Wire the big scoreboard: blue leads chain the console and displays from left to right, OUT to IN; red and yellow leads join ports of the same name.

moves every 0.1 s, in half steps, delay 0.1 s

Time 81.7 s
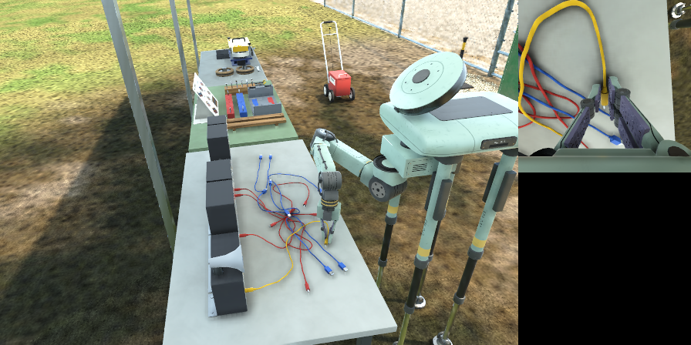C532 R547740508495599486595500469011e556685606

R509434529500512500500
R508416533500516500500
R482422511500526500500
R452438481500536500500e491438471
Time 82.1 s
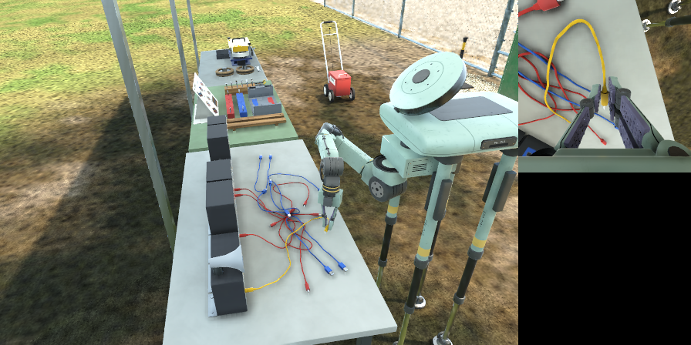C532 R548725513493599486591500459013e563680610

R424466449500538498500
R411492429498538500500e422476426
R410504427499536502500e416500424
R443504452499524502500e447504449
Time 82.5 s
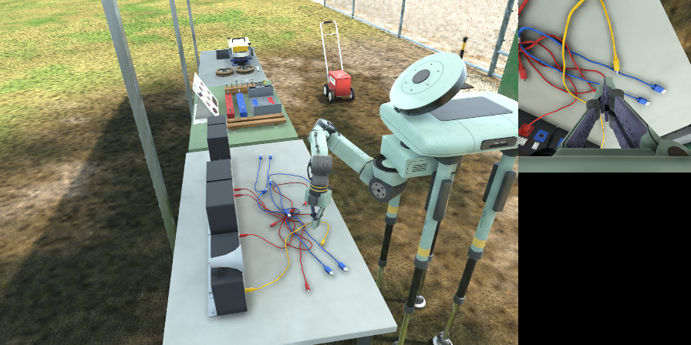C532 R534719504491599488578500438000e555670600

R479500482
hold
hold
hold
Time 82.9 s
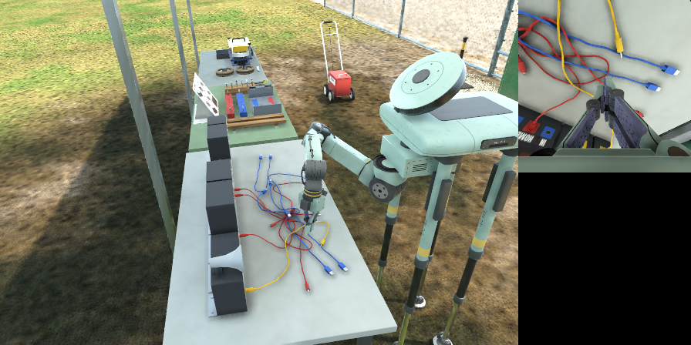C532 R527720498489599489571500430000e548670594

R507502502500492500510
R516506508500484500523
R540516521502474500500
R559528531502468500500
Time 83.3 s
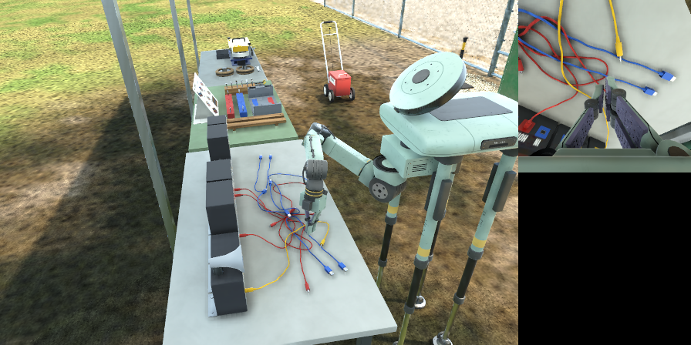C532 R529720499490599488577500436006e548672595

R563540532501470498500e524536539
R554548526500476498500
R539542517500484498500
R523530511502492500500
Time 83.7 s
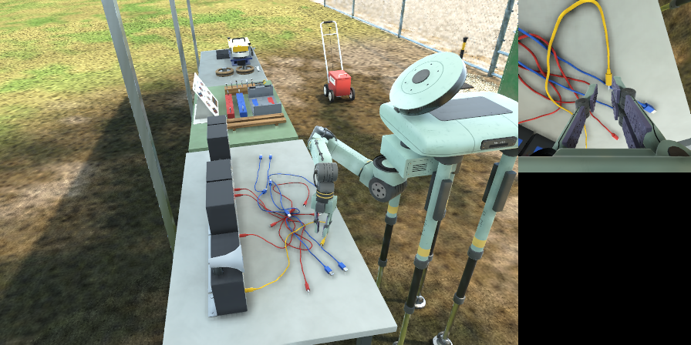C532 R541729506493599486588500452023e553680602

R512516505502496500500
hold
hold
R498500500
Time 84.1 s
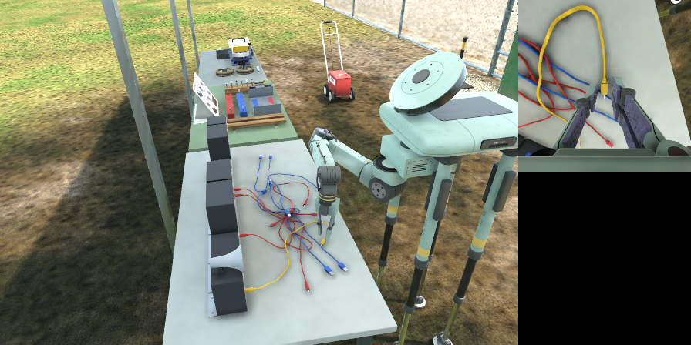C532 R544732507493599487589500455023e554682604

hold
hold
R500520500
R500538500
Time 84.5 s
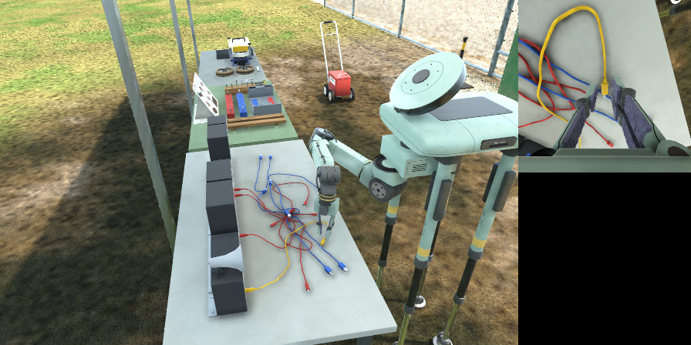C532 R543732507493599487589500455023e554683604

R500540500
R502528500
R502516501
hold
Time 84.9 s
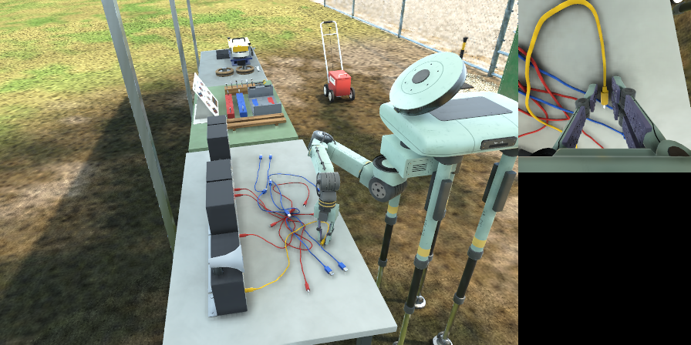C532 R544739507493599487589500455023e553686605

R500504500500500500477
hold
hold
hold
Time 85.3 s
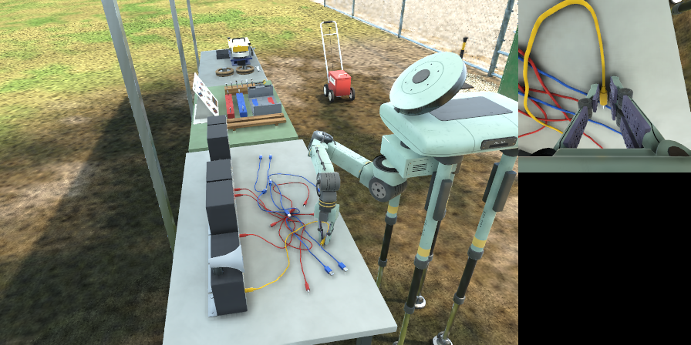C532 R544740506494599487589499455017e553686605

hold
hold
hold
hold
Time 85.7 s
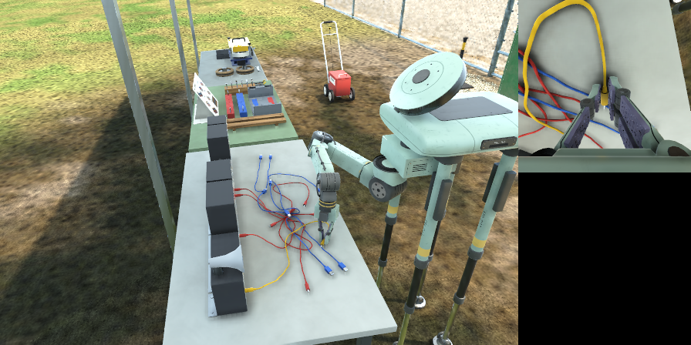C532 R544740507494599487589500455012e553686605

hold
hold
R500486508500504500500
R504466517500506500500e524480513
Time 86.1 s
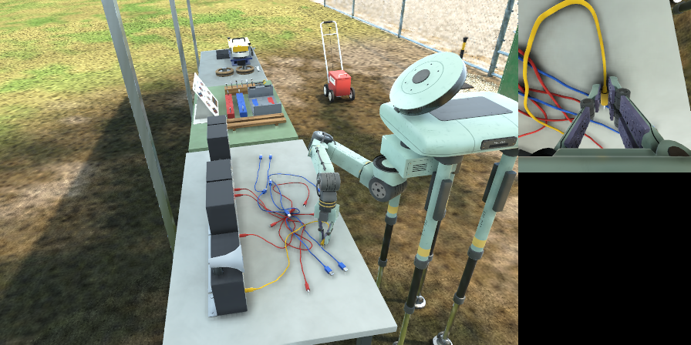C532 R544740507494599487589500455011e553687605

R513438528500510500500
R513418530500514500500
R490418509500522500500
R458434481500530500500e489442472
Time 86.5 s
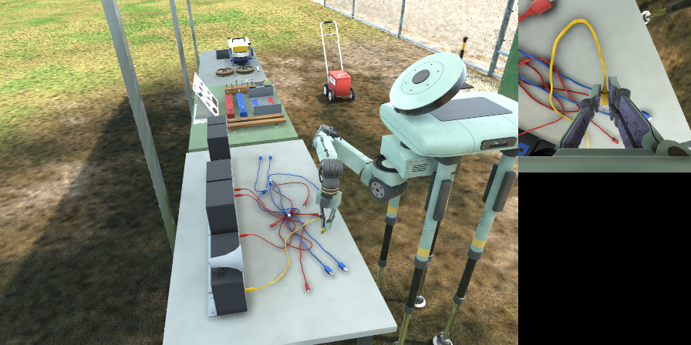C532 R546726512492599487585500447012e560682608

R431466451500534500500e462438445
R414492432500534500500e440456430
R405504422499534502500e419492419
R402506419499536502500e422500414
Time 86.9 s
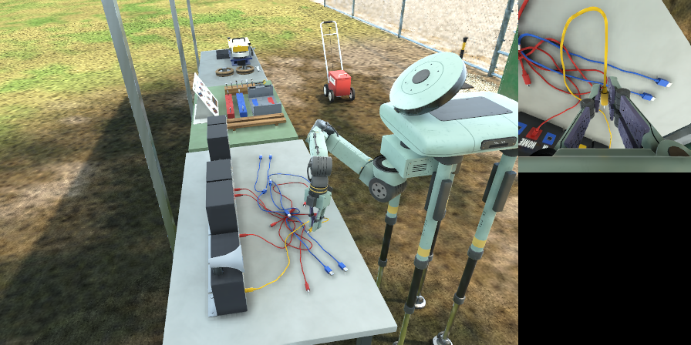C532 R530719501490599490569500428011e553670598

R404506418499536504500e425514411
R405506420499538504500e433516409
R405506420497540505500e445506408
R403508421499540504500e457494406
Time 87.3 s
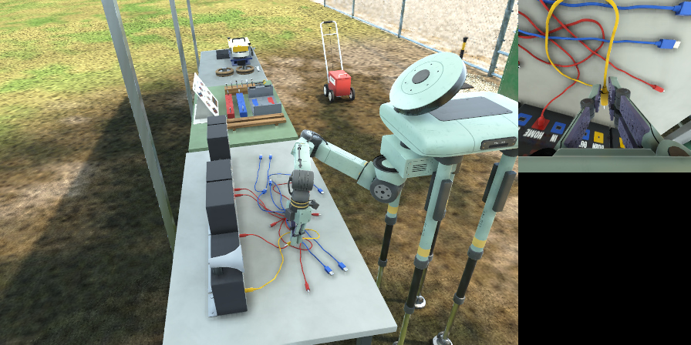C532 R510720485487599493548500412012e537672579

R406510426499538504500e463496408
R412516435499534502500e469504415
R419524448499528502500e477510429
R429530462499522504500e482514445
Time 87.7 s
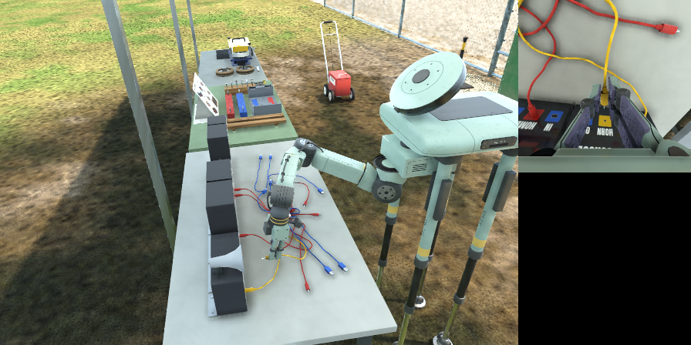C532 R491723470485599497523500403012e528672560

R447530476499514504500
R462528489499508502500
R481518496
hold
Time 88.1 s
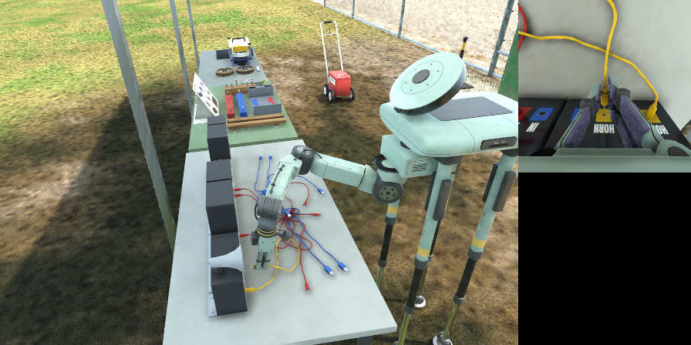C532 R481729466483598498513500401012e525675551

R500500498
hold
R498500500
R492500500
R487500497
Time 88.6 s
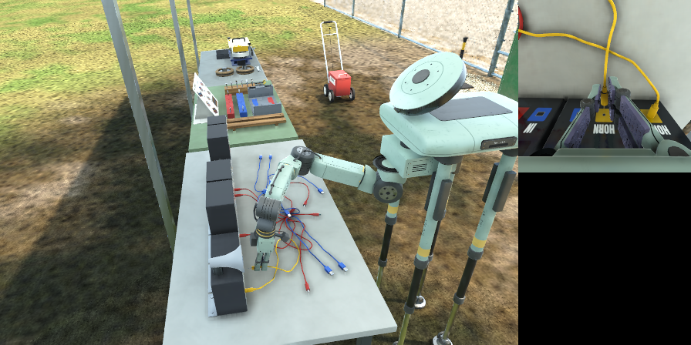C532 R481729465482598498514500401012e525676550

R485500496
R485500497
R484500500
R484500500500500502500
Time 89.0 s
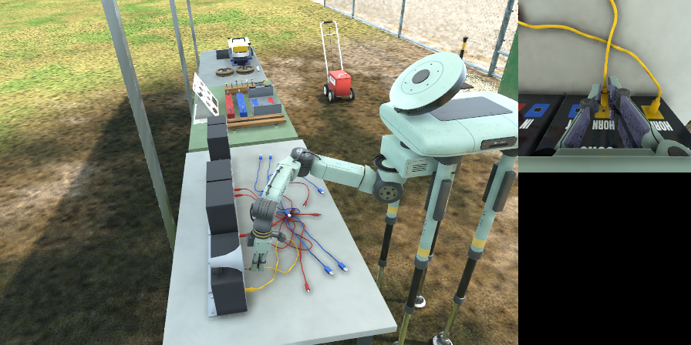C532 R478729465483598498514500401012e525677549

R483500498
R485500497499500504500
R483500498
R481500496
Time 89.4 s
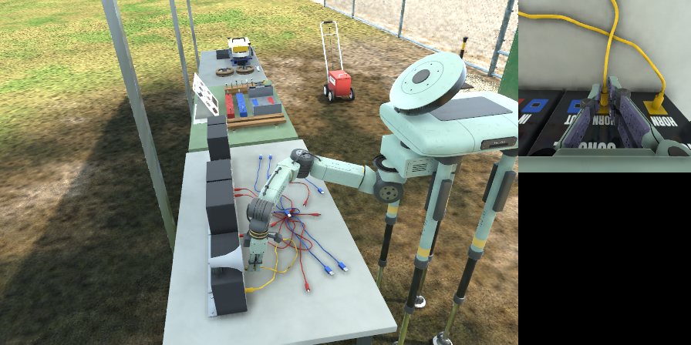C532 R475729465482598498514500401012e524677547

R479500497
R479500497499500506500
R481500498
hold
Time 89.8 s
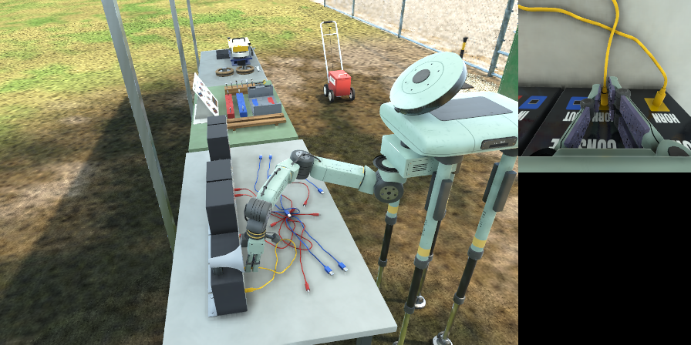C532 R473729464482598498513501401012e524678546

hold
R491500498499500504500e502492501
R500502498500500502511e502492501
R500502500500500500500
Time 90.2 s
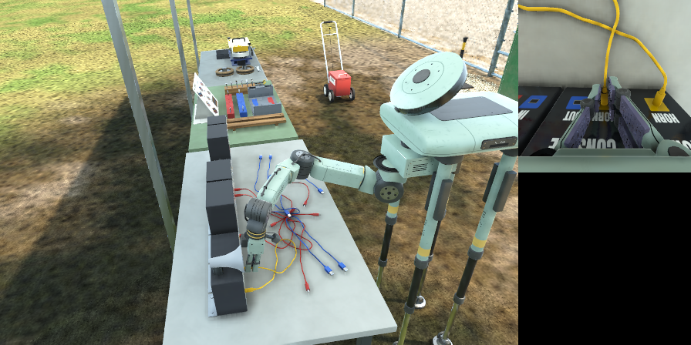C532 R473729464482598498514501401012e524677546

hold
hold
R502496501
R510482506500494500500
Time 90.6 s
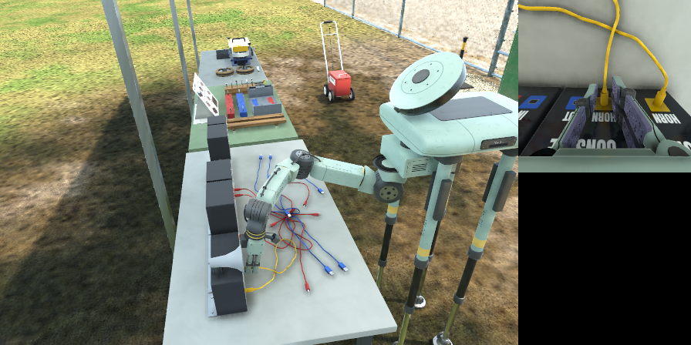C532 R473729464482598499514501401023e524677546

R520468516500484500500
R531466542500468500500
R539472567500454500500e521490586
R537484586500446498500e527500603
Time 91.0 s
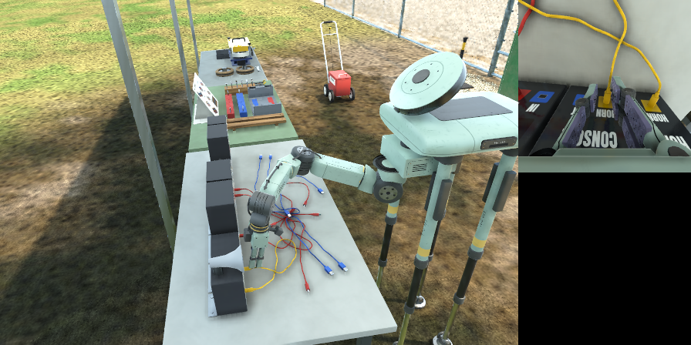C532 R477724468482598496526501403023e526675552

R538494596500442498503e532514607
R539504600501440498500e536526605
R540506606501438498500e544528605
R539506608501438496500e548530597
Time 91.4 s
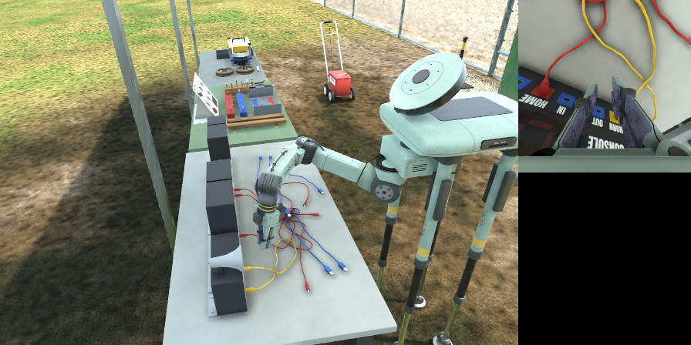C532 R485722488485598489563501422026e533677575

R539506610501438498500
R542506615501436498500
R543506617503438497500e563540581
R544508621503438497500e570536578
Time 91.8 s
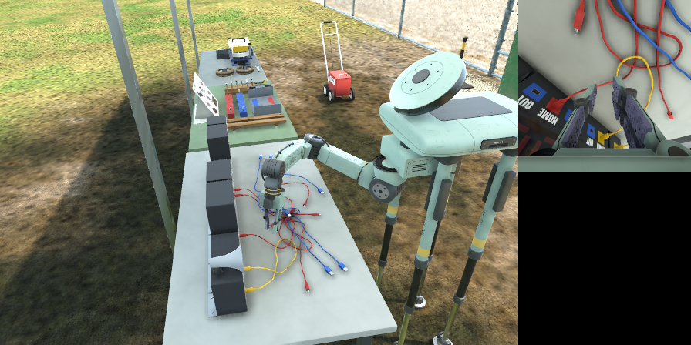C532 R493723511492598485590501457026e544685595

R546508621501438498500e575530570
R541508611501442498500e579512563
R537508602501446498500e571500549
R533508585503450497500e565486538
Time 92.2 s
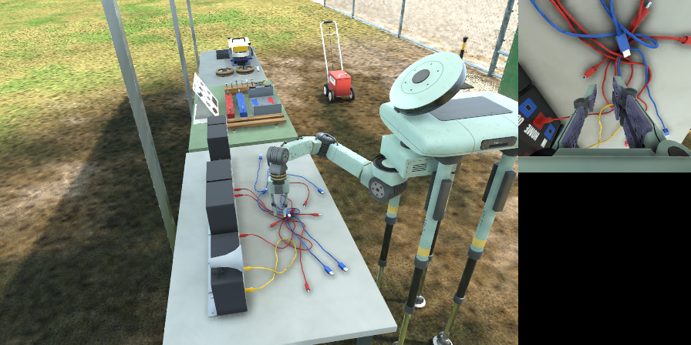C532 R502724535499599484600501499026e560691610

R526510564502456500500e547488524
R517510543502464500500e530496515
R509508529502474500500e518492508
R503504514e509488502
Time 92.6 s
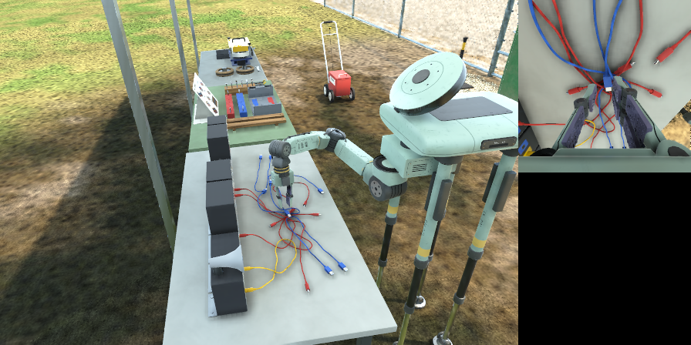C532 R508726550504599485595501532026e571690617

R501500506500496500500e504494501
Re500500500
R500500500
R500502498502500500500
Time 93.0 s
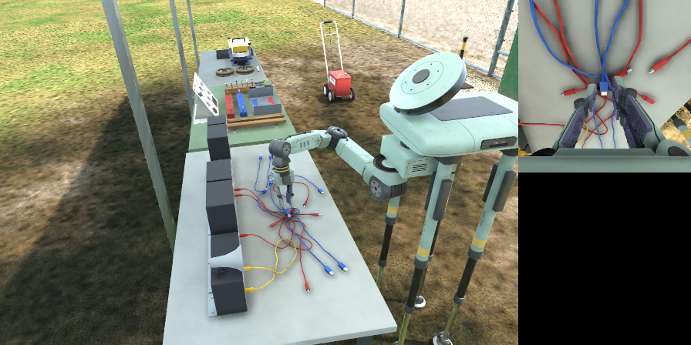C532 R508727552505599486593500537026e572688617

R488510495502496500500
R478518493504494501500
R478526493504494501500
R489526497502496501500
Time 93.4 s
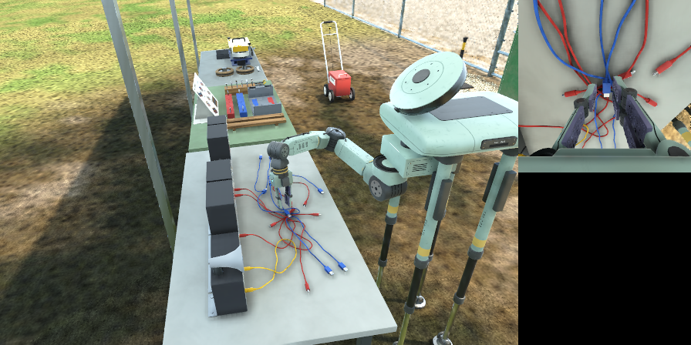C532 R506729551506599488592500540026e569689616

R502520501
R512510505
R516504506e519498510
R514502509
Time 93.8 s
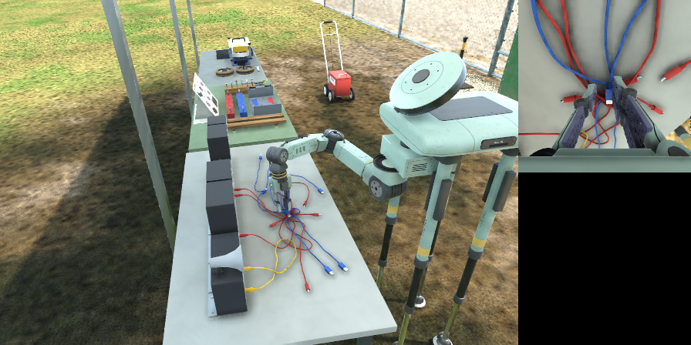C532 R506733551505599489591500541026e569691616

R510500506
R504500501
hold
R500500500
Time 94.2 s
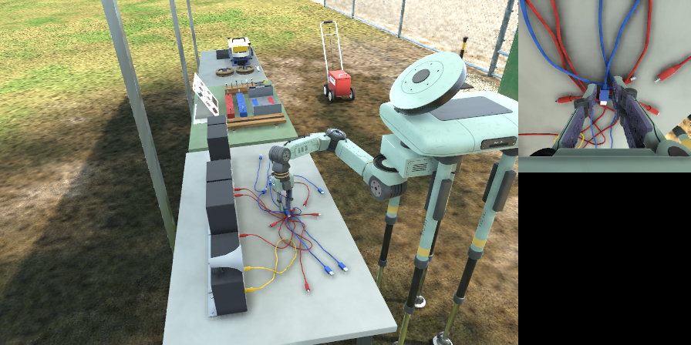C532 R508733552505599489591500541026e571691617

hold
R500508500500504500500
R500514500500506500500
R500518500
R498516500500502500500
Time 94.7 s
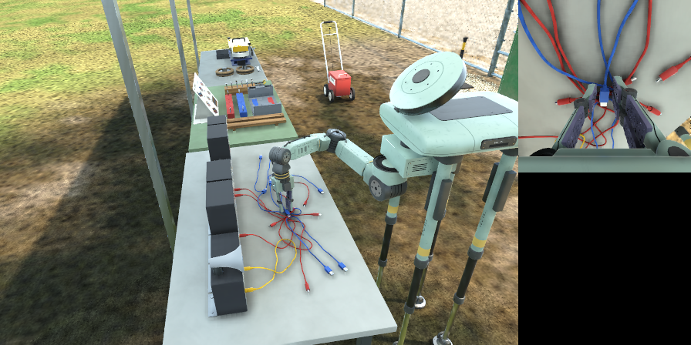C532 R508734552505599489592500540026e572691617

hold
R500504500
R500502500500500500490
R500500500500500500490
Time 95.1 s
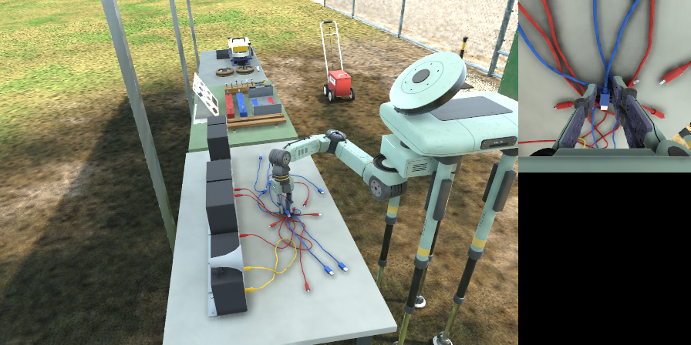C532 R508736552505599489592500538026e572693618

R500500500500500500490
R500500500500500500491
R500500500500500500492
R500500500500500500492
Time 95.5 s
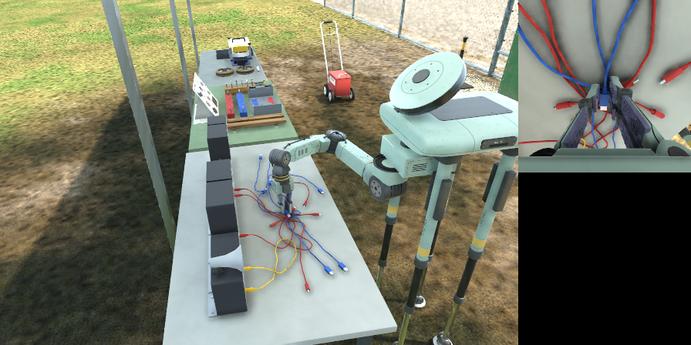C532 R508737552505599489592500538016e572693618

R500500500500500502492
hold
R500500500500500500500
hold
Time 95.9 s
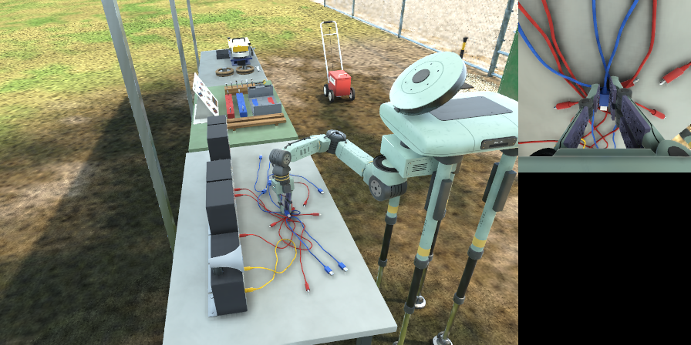C532 R508737552504599489592500538015e572693618

hold
R500478500
R500456500e499474496
R500446500e499466494
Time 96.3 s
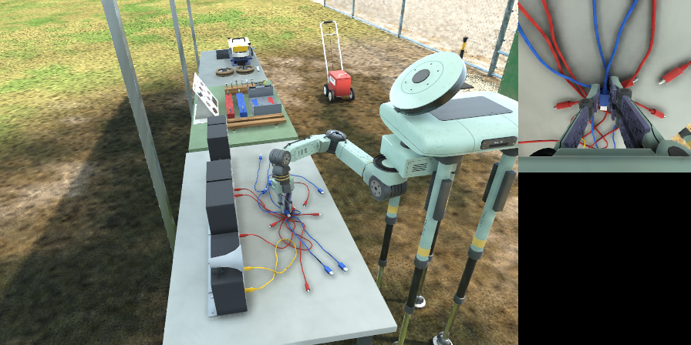C532 R508735552505599489592500538015e572692618

R500450500e499470494
R500470500
R500490500
hold
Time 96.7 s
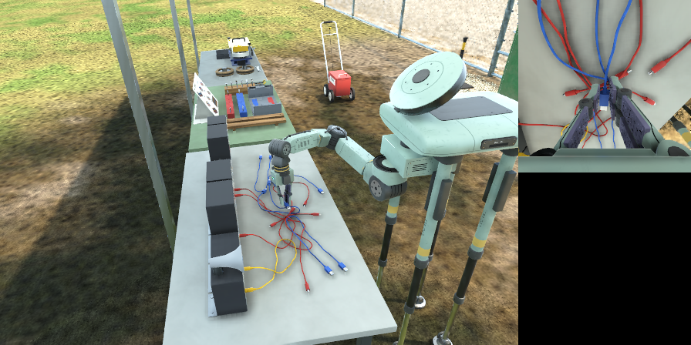C532 R508725552504599489592500538015e571686617

R500500500
R498498499500502500500
R487490491500510500500
R475484483500520500500
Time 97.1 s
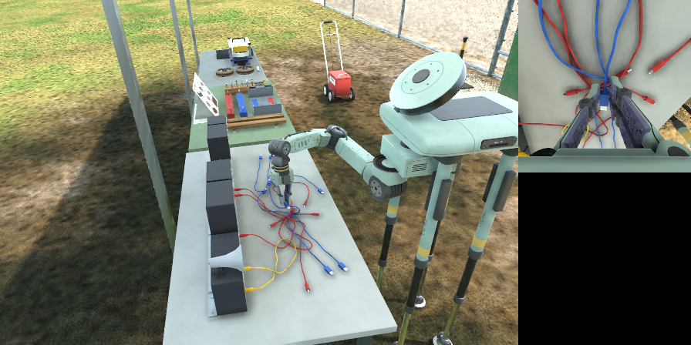C532 R507725552504599489593500537015e571686616

R465482475500534500500
R458486471498546500500e474476479
R456490470498556500500e474474477
R456494470498560500500e476474477
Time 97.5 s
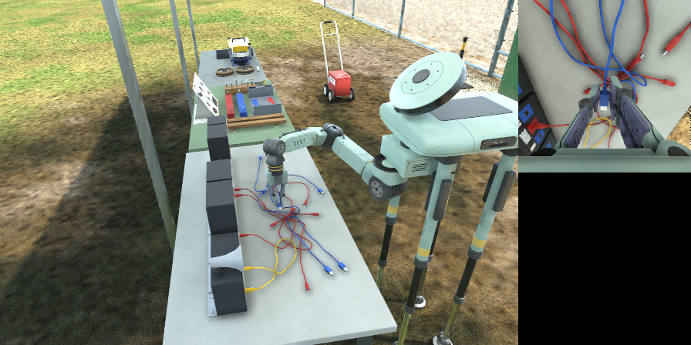C532 R500722547502599487600500510015e566682613

R458496471498562500500e478476478
R460498471499562502500e480474478
R463500466499562502500e480474476
R466500461499562502500e477474473
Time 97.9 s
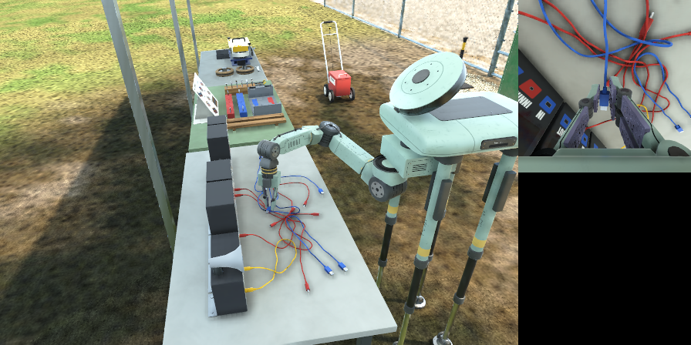C532 R492721541496599487596500470015e561677608

R470500452499560502500
R473500441499562502500e461496466
R480502425499562502500e453498458
R487504411498562500500e447502449
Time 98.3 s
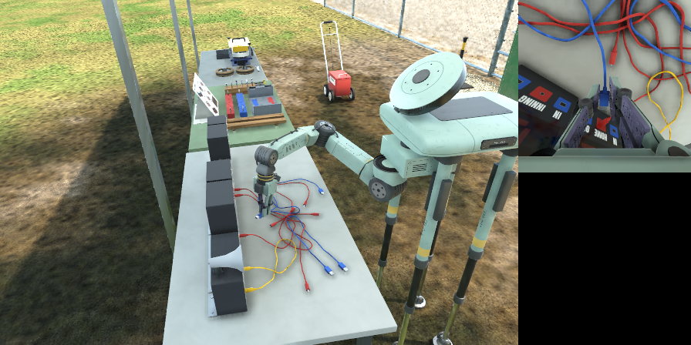C532 R485721529489599490569500427015e554673601

R495504396499560502500e442500438
R497508385499558502500e443492425
R489518396499550502500e442504423
R476528417499542502500e444526431
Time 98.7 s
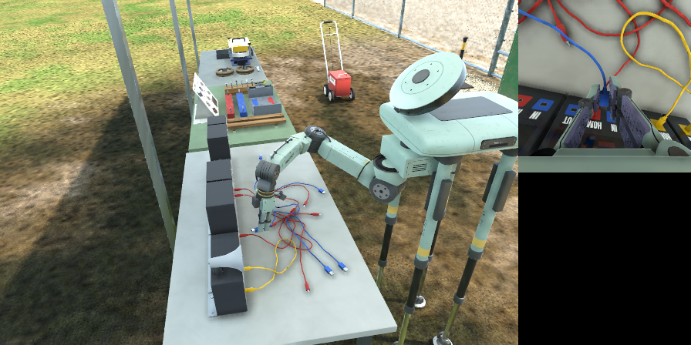C532 R483723506485599495532501405015e542672587

R469534450498530500500
R472532478498516500500
R482518494
R494506499
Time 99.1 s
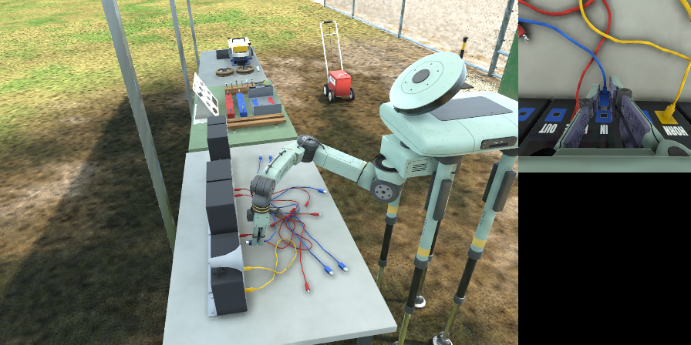C532 R477729497484599498514500401015e533676576

hold
hold
hold
hold
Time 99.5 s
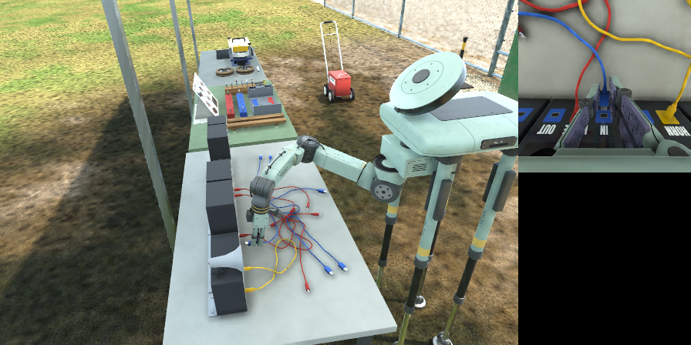C532 R477729497483599497514500401015e533677576

hold
R493498498501502498500
R487496497
R483496496501500496500
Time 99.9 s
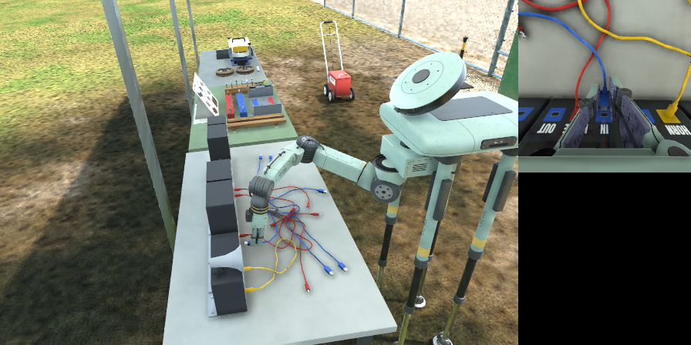C532 R476729497484599498513500401015e533677575

R483498498
R485498497
R485500499
R485498499500500502500
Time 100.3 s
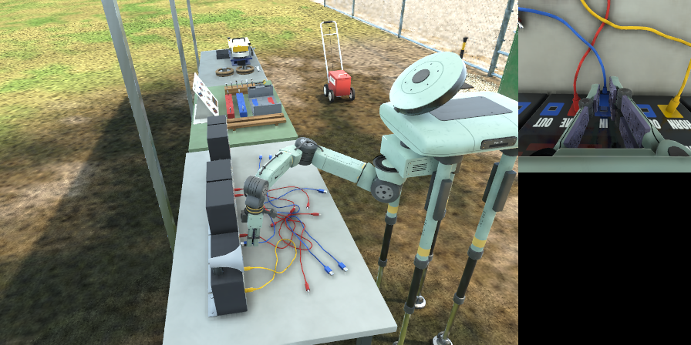C532 R473729496486599498514500401015e531677572

R485500497499500504500
R483500496498500507500
R481500496498500509500
R479500497
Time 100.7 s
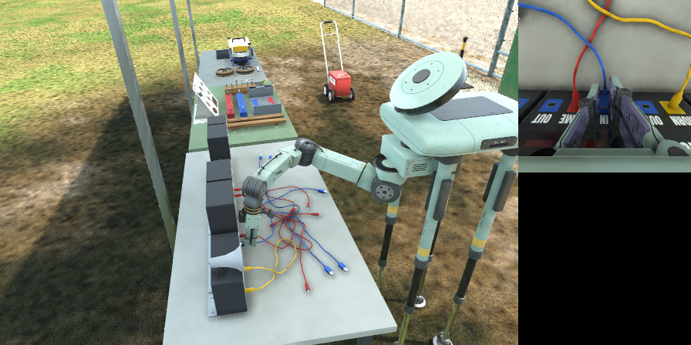C532 R471729496485599498514500401015e531678571

R477500497499500506500
R481498498
hold
hold
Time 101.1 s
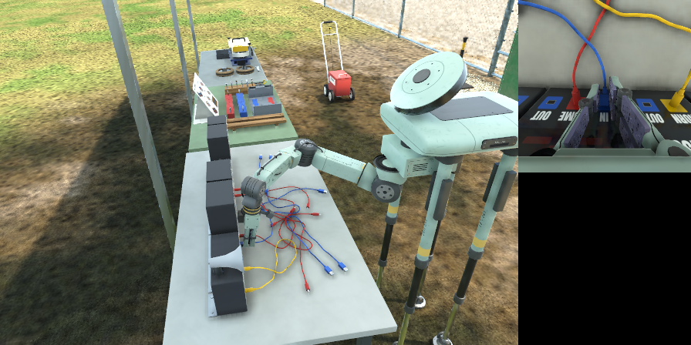C532 R469729496484599499514501401015e530678570

R491500498499500504500
R500500500500500500511e502492500
hold
hold
R500500500
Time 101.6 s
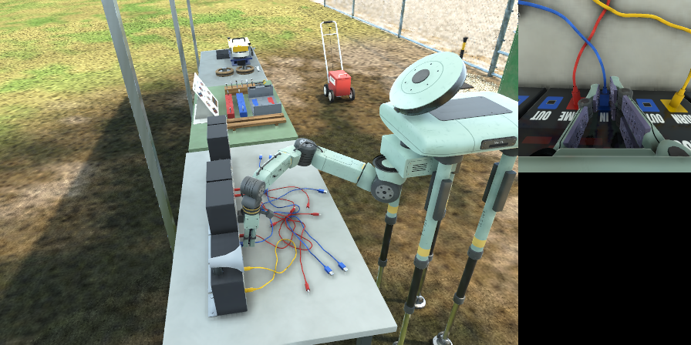C532 R469729496485599499514501401019e530677570

R502498501
R509484504500498500500
R521470511500494500500
R537466534500484500500
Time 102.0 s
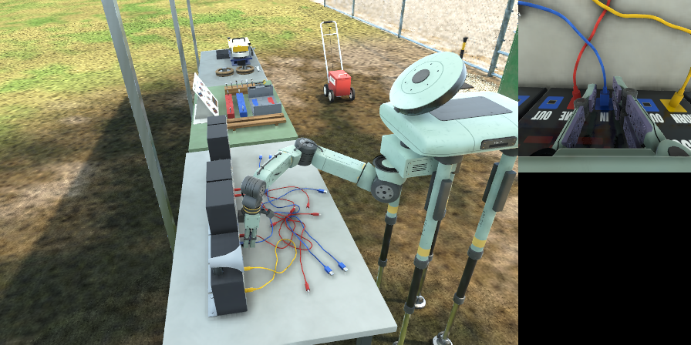C532 R470728496484599499514501401026e531677571

R550476562500476500497
R558490587500468498500e556502594
R561504600500464498500e565512599
R562512604499464496500e572526600
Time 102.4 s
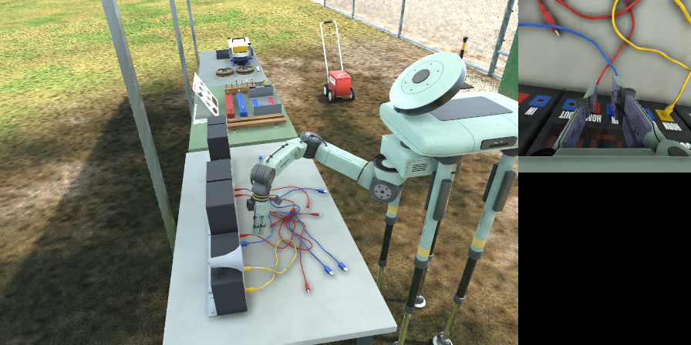C532 R480722508484599496530501405023e539676585

R559516601499466496500e573532589
R555528590501470498500e570534578
R544536572501476498500e560532560
R531538550501482498500e543530541
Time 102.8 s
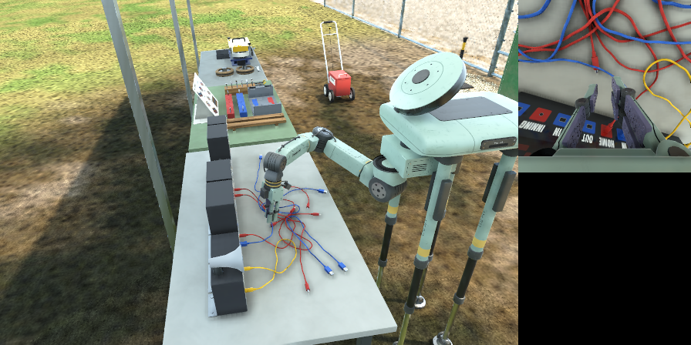C532 R492726529486599492553500415023e554682604

R521532534501488498500
R510518514
hold
hold
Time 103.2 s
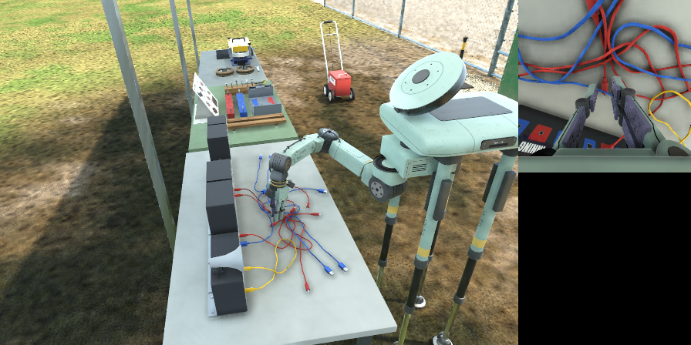C532 R497732536488599491560500420023e561687611

R500500500
R500504500
R502518500497502503500
R502534500495502505500
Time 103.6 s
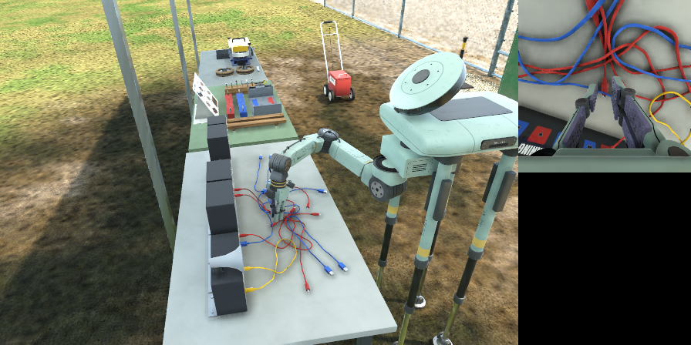C532 R497733536488599491560500420023e561687611

R502538501
R500528502
R500516500
R500510500500500500477
